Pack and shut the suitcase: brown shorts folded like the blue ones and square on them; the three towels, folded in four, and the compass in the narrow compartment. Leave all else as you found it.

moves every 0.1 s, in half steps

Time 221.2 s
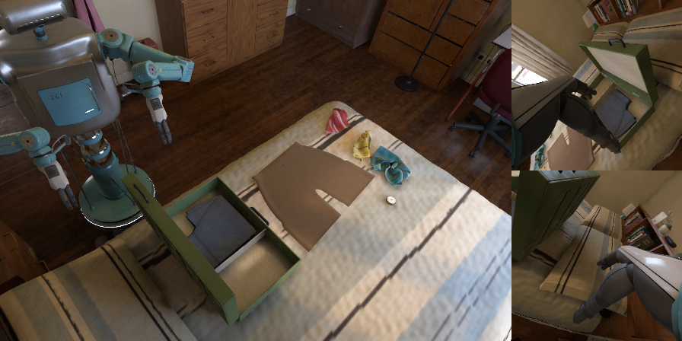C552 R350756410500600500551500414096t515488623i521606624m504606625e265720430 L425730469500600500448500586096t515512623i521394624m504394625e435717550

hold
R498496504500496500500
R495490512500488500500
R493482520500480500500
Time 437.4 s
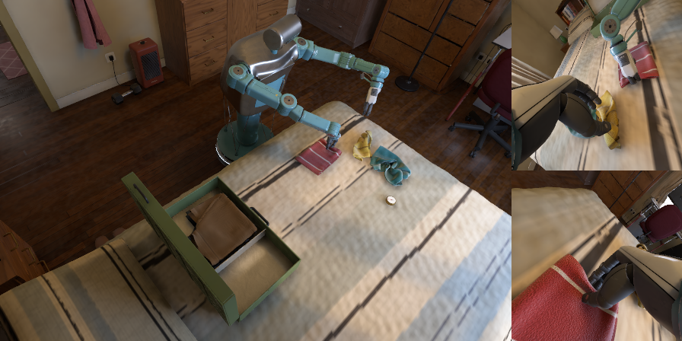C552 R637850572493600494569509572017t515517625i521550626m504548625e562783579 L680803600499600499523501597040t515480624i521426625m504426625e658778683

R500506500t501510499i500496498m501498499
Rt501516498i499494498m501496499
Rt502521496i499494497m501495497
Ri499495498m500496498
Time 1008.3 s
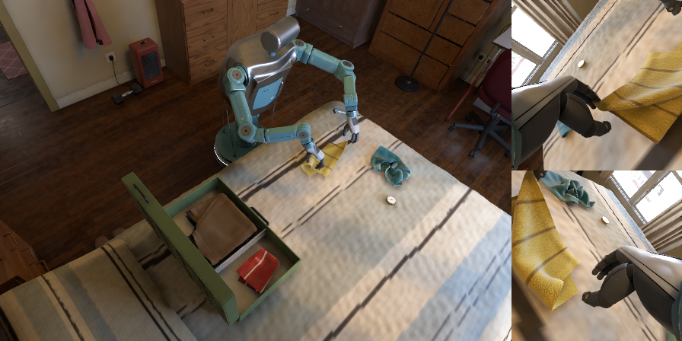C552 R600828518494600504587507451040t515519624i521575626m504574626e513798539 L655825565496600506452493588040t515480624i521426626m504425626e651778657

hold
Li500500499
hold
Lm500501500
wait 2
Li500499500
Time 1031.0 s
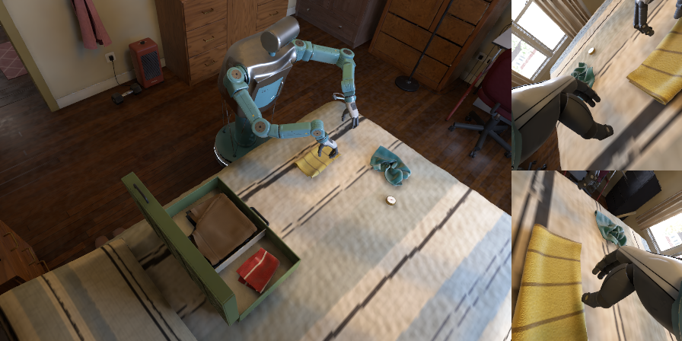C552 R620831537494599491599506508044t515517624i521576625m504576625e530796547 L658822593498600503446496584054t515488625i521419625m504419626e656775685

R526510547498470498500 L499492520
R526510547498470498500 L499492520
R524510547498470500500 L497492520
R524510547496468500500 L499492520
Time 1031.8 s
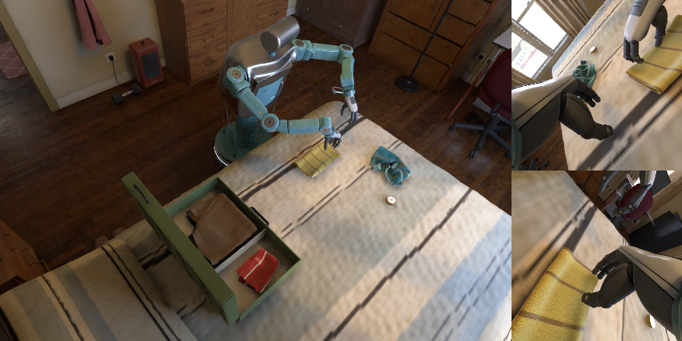C552 R631835557501599486586506551044t515517624i521576625m504576625e541794556 L657819601498600503446496584054t515488625i521419625m504419626e656773693

R526520543498472498500e529478521 L499494522
R526532539498476498500e531480526 L501496524
R523538529498484500500e529484527 L501498522
R519538519500490500500e525490527 L501500520
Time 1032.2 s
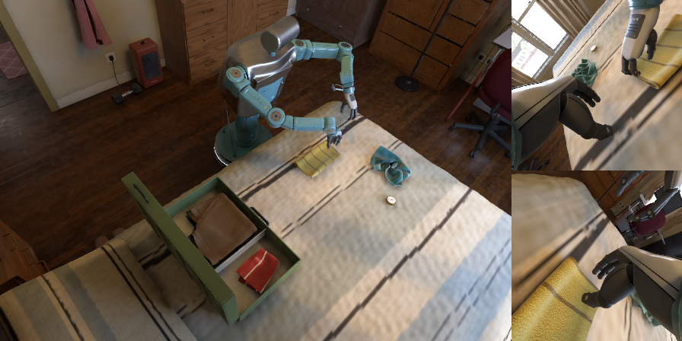C552 R637841565504599485576507565044t515517624i521576625m504576625e548790561 L657818606498600503446496584054t515488625i521419625m504419626e655772698

R512522509e515494519 L501500512
R504508502
hold
hold
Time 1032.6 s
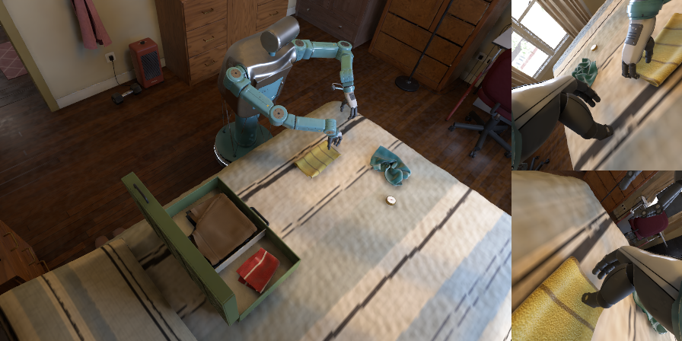C552 R638844566505599485574506567044t515517624i521576625m504576625e550789564 L658817607498600503446496584054t515488625i521419625m504419626e655772699

R502510502
R504520502
R506526502
R506522500e513492517
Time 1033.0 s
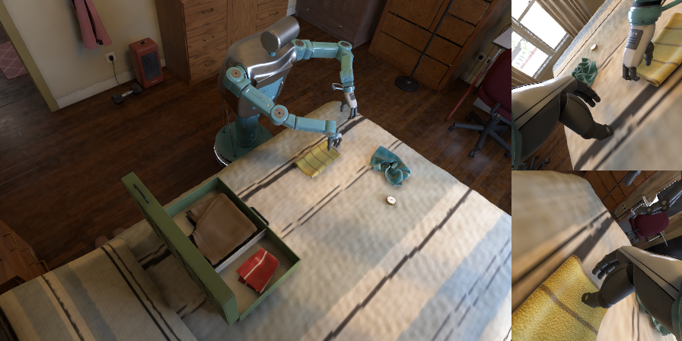C552 R639848567505599485574506567044t515517624i521576625m504576625e551790566 L658818607498600503446496584054t515488625i521419625m504419626e655772699

R504514500498500500500e509492510
Re504496502
hold
hold
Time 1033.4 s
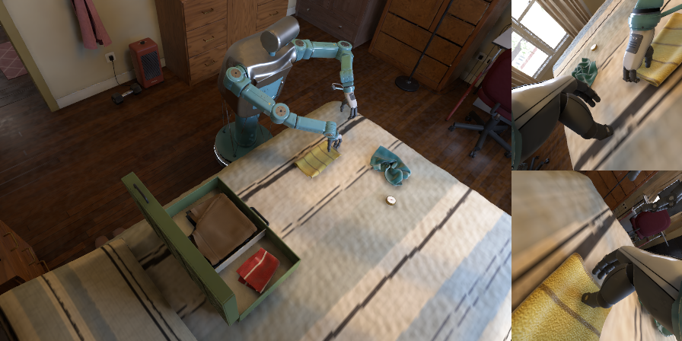C552 R639849567505599485574507566044t515517625i521576625m504576625e552789568 L658818607498600503446496584054t515488625i521419625m504419626e655772699

hold
R500502500
R500504500
R500504500
R500504498
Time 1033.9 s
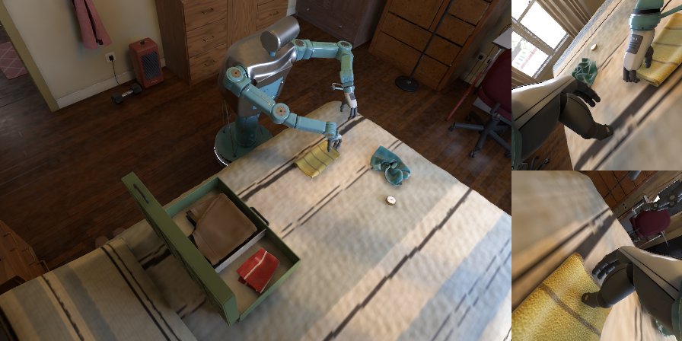C552 R639850567505599485574507566044t515517624i521576625m504576625e552789568 L658818607498600503446496584054t515488625i521419625m504419626e655772699

hold
R500504498
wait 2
Rt500506500i500495500m500495500
hold
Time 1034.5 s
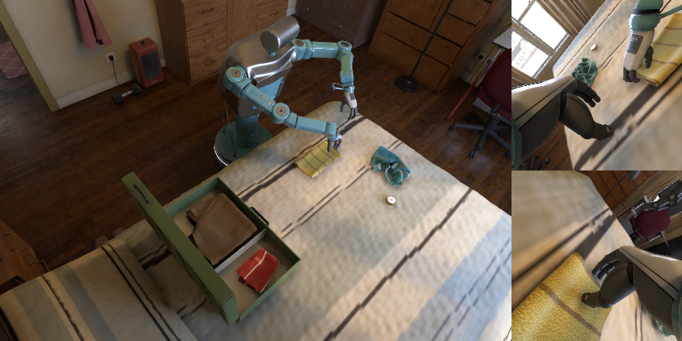C552 R639850567505599485574507566043t516518625i521576625m504575625e553789568 L658818607498600503446496584054t515488625i521419625m504419626e655772699

Rm500495500
R500504500t500506500i500495500m500495500
Ri500495500m500495500
Rt499506500i500495500m500495500
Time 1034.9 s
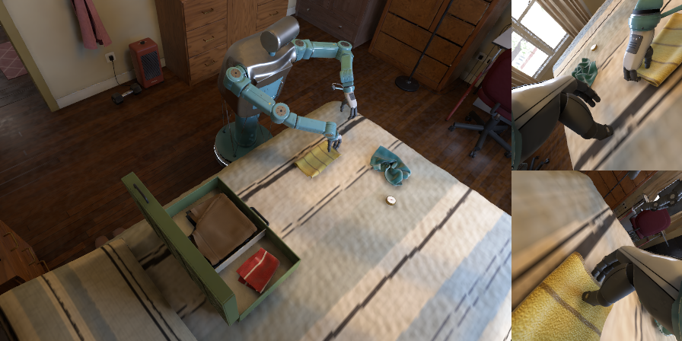C552 R639850566504599484575507566034t516520625i521569625m504568625e553789568 L658818607498600503446496584054t515488625i521419625m504419626e655772699

Rt499501499i500495500m500495500
Ri500495500m500495500
R500506500i500495500m500495500
Ri500495500m500495500
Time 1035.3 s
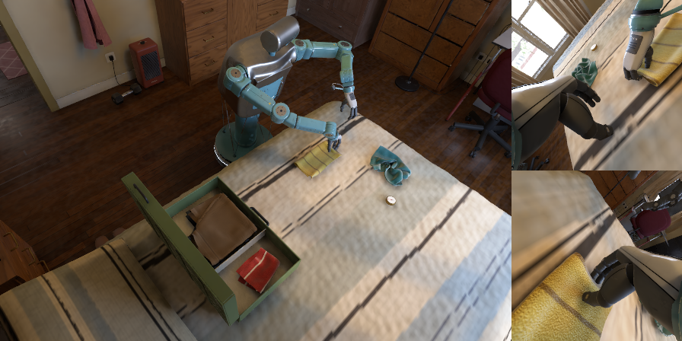C552 R639850567504599484574507566029t515519624i521563625m504562625e553789568 L658818607498600503446496584054t515488625i521419625m504419626e655772699

R500504500t500502500i500495500m500495500
Ri500494500m500494500
R500506500i500494500m500494500
Ri500494500m500494500
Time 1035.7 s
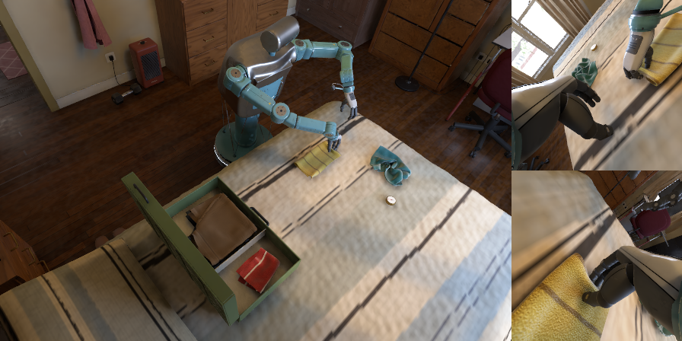C552 R639850567505599484574507566023t515519625i521557626m504556626e553789568 L658818607498600503446496584054t515488625i521419625m504419626e655772699

Ri500494500m500494500
Ri500493500m500494500
R498504498i500493499m500494500
Rt500509499m500498499
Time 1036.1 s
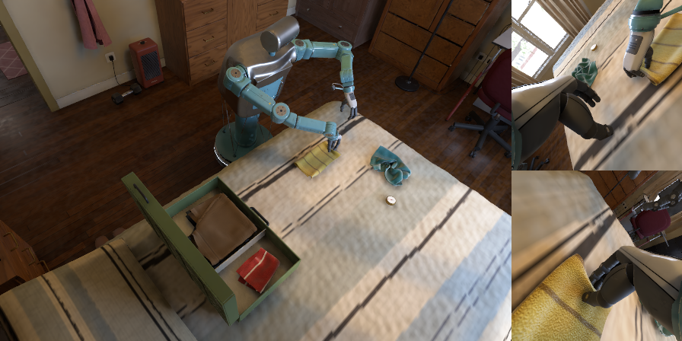C552 R639850567504599484574507566016t515519625i521551626m504549626e553789568 L658818607498600503446496584054t515488625i521419625m504419626e655772699

Rt501517498i499492497m501496498
R500506500t501523495i499489495m501495496
Rt501523494i499489495m501494496
Rt502522494i498489495m500493496
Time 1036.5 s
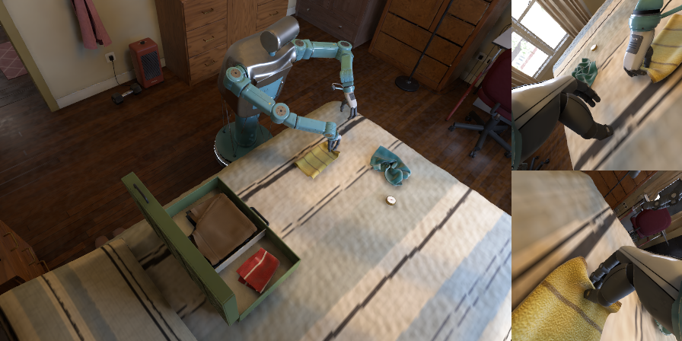C552 R639850566504599484575507566007t515525624i522546624m504548625e553789568 L657817607498600503446496584054t515488625i521419625m504419626e654772699

Ri497491496m500493497
Rt501521495i496491496
Rt501522495
R502504502t502523494i497490495
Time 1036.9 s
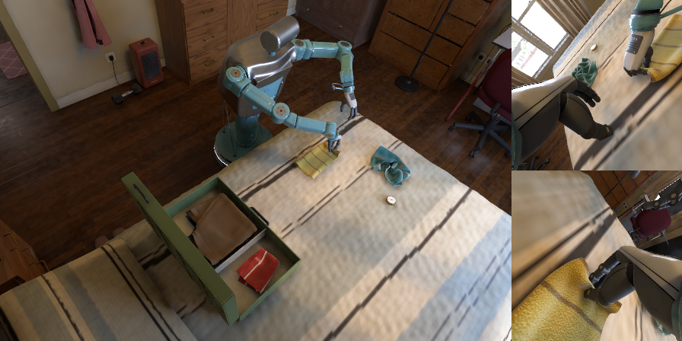C552 R639850566504599484574508566005t515525625i524544624m503547625e553789568 L658817607498600503446496584054t515488625i521419625m504419626e655772699

Ri496492496
Ri497491496
Ri499489495
Ri495491496
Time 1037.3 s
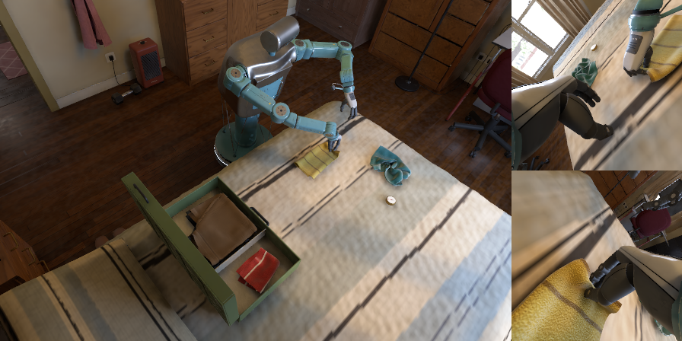C552 R639850566504599484574507566005t514526624i521545624m503547625e553789568 L658818607498600503446496584054t515488625i521419625m504419626e655772699

hold
Ri501489495
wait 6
R498488498502500498500
R494476496504498496500e484494469
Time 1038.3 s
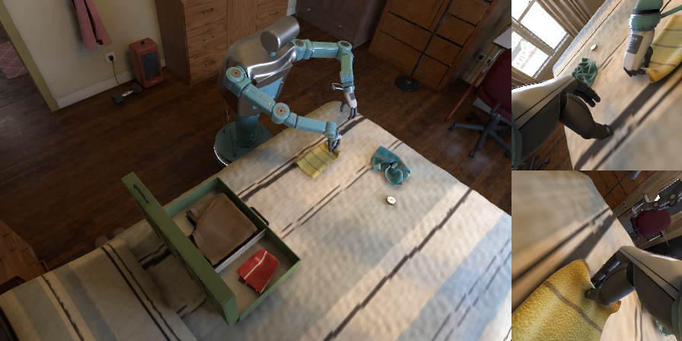C552 R639849566505599485574507566005t513526624i518545624m503547625e552789567 L658818607498600503446496584054t515488625i521419625m504419626e655772699

R494470494506498494500e482488463
R494468496506500494500e482484465
R492468496506500496500e484484467 L500500500
R492468496506500496500e485484471
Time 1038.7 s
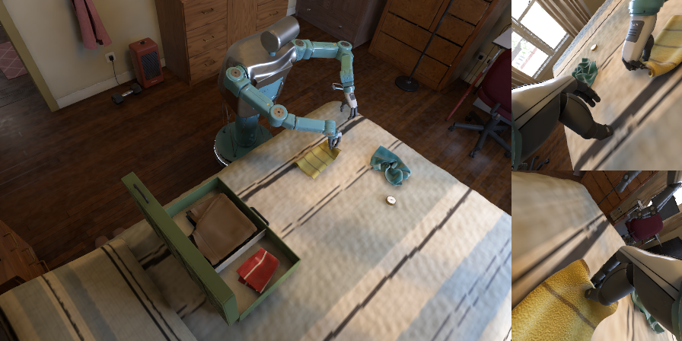C552 R638842566508599488574502567005t513526624i518545624m503547625e548786560 L658818607498600503446496584054t515488625i521419625m504419626e655772699

R496480498e491488484
hold
R500500500
hold
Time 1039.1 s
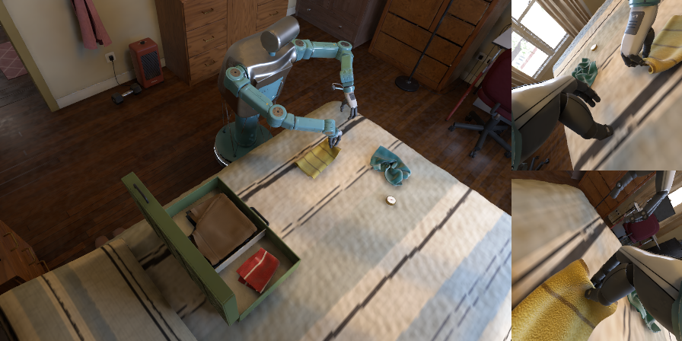C552 R638840565509599490574500567005t513526624i518545624m503547625e547784558 L658817607498600503446496584054t515488625i521419625m504419626e655772699

R498500500
R494492496502500498500
R491484490504500494500
R483474483508500492500
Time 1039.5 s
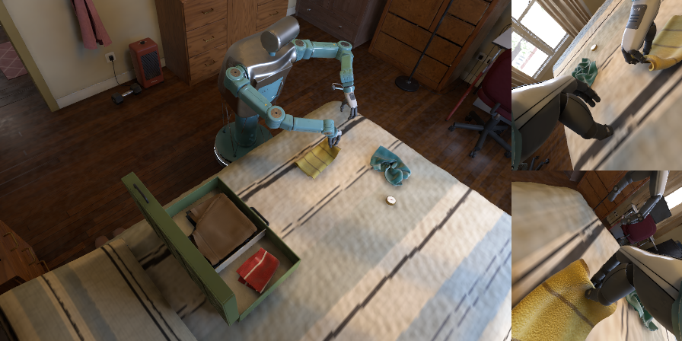C552 R637838564511599491574498567005t513526624i518545624m503547626e545784555 L658818607498600503446496584054t515488625i521419625m504419626e655772699

R479468481508500490500
R477466479508500490500
R475466479511500489500
R473472475511500489500
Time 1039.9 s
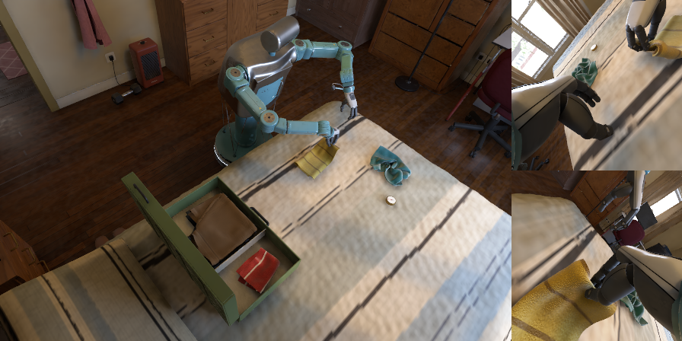C552 R632831560518598498574488566005t513526624i518545624m503547626e537785547 L658818607498600503446496584054t515488625i521419625m504419626e655772699

R469480470508500490500
R467484470508500490500
R467486470510500491500
R467486470510500491500
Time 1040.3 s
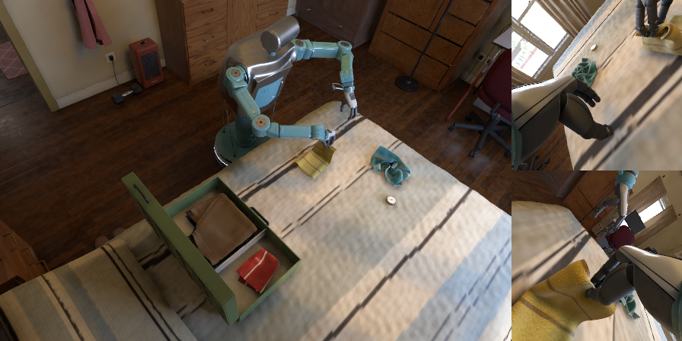C552 R626827554526597504573478565005t513526624i518545624m503547626e527787542 L658818607498600503446496584054t515488625i521419625m504419626e655772699

R465488470510500491500e459506480
R466492468508500490500e459508482
R466498468508498492500e463514486
R465508470510498493500e466520492
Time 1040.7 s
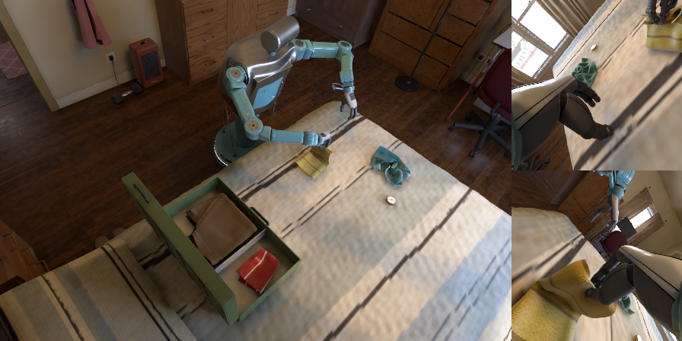C552 R618825547533594511570468564005t513527624i518545624m503547626e519790538 L658818607498600503446496584054t515488625i521419625m504419626e655772699

R467510470510500493500
R466510468508500492500
R466512468508500492500
R467516470510500493500
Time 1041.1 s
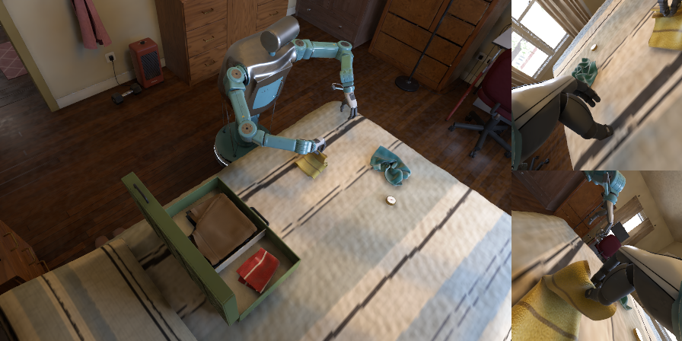C552 R611828541538591517568460561005t513527624i518545624m503547626e512794537 L658818607498600503446496584054t515488625i521419625m504419626e654772699

R469520472510498493500
R473526475508498494500
R475532477506500494500
R475534477506500496500
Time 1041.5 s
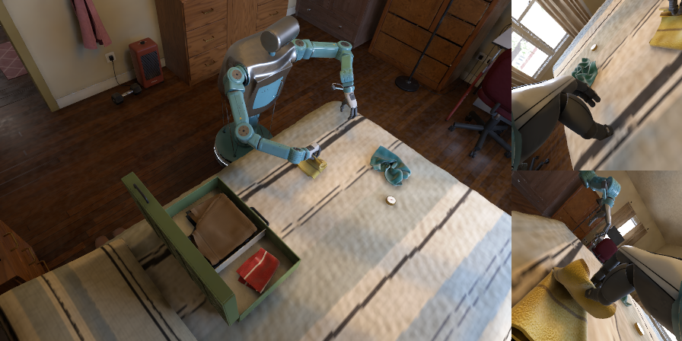C552 R606832537542588522566454560004t513527624i518545624m503547626e508798538 L658818607498600503446496584054t515488625i521419625m504419626e654772699

R475534477506500496500
R477534479506498494500
R479536481506498494500
R485530483506498496500
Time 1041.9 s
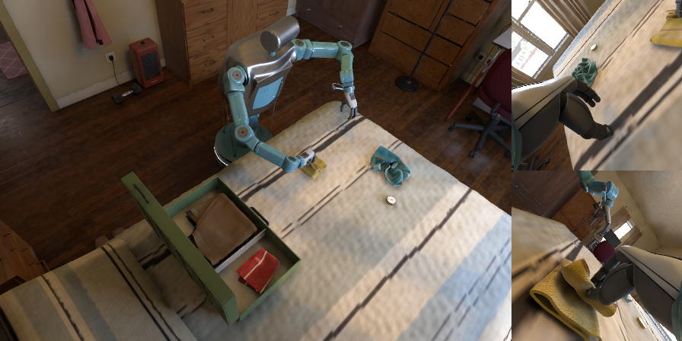C552 R601840532545585527563449558004t513527624i518545624m503547625e508802540 L658818607498600503446496584054t515488625i521419625m504419626e654772699

R489524489i501489495
R494514496502500500500
R498504498
hold
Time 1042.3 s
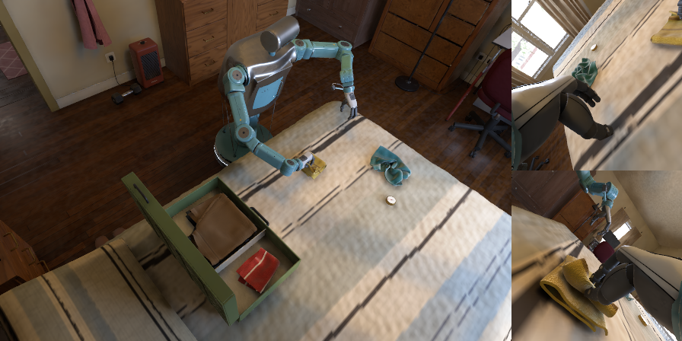C552 R599843531545584529563447557004t515527624i522545624m503547625e509803541 L658818607498600503446496584054t515488625i521419625m504419626e654772699

Rt502522494
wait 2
R498502500
R494506500502500500500
R494508498
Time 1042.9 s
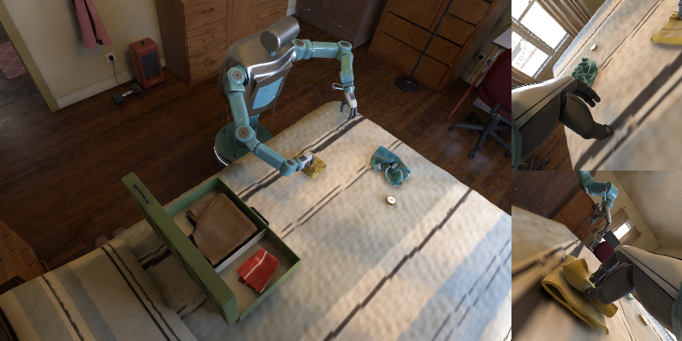C552 R599843531545584529563447557004t515527625i522545624m503547625e509803541 L658818607498600503446496584054t515488625i521419625m504419626e654772699

R494506498
hold
R498502500
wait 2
Ri498491496
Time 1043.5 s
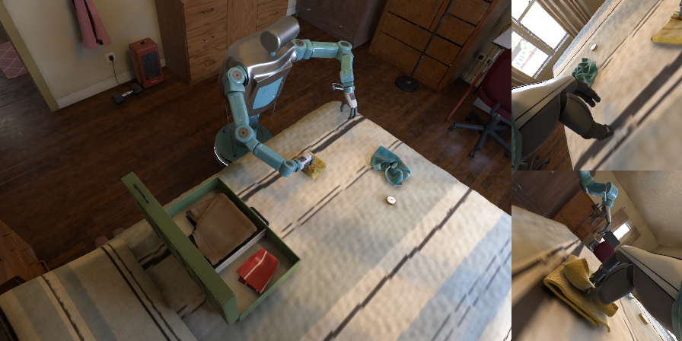C552 R598844530545584529563447556004t515527625i522545624m503547625e508803541 L658818607498600503446496584054t515488625i521419625m504419626e654772699

R498500498498500502500t502516496i499499499m501501499
Rt501504499i499514502m500511501
R498498498498500502500t500495500i499526503m500521502
R496500498498500502500t501493500i498523500m500524501
